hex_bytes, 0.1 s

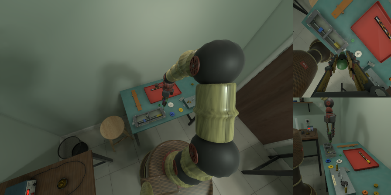R 146 773 475, 0 100 -1, 35 1 94, 31. Base. Camera 1745, 0 83 55, 100 0 0

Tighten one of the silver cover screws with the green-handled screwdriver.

7FC7E67FE80E7FD52EFD1800800800
